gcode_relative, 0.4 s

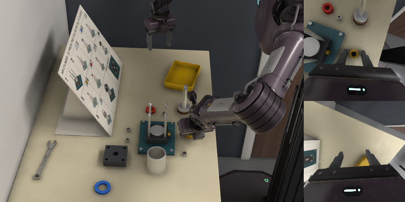R 448 -284 935, 0 0 -100, -90 -43 0, 70. L 327 138 867, 14 -51 -85, -97 -26 0, 43. Base. Camera 424 1305 1995, 2 -76 -65, -100 -4 2

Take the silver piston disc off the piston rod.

T1 G91 G1 X-0.1 Y0.1 Z0.1
T2 G91 G1 X-1.8 Y-1.4 Z29.0 A-0.2 B-0.4 C0.0 S53.8
